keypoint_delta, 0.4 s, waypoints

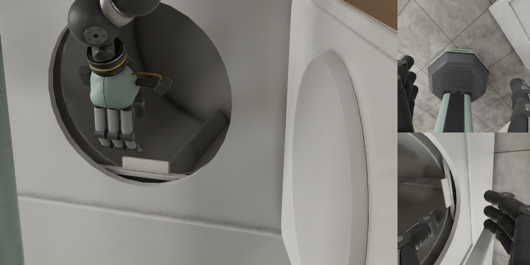R -115 369 1039, 15 87 48, -26 50 -83, 55, tips 0 -37 145, 23 36 147, 0 36 147, -23 36 147. L -514 158 994, 0 100 0, 88 0 47, 126, tips 0 76 145, 23 -74 147, 0 -74 147, -23 -74 147. Camera 950, 0 34 94, 100 0 0

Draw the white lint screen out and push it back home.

R500502500502495509497505492t500495500i500504500m500504500r500504500 L500500500500500500500500500
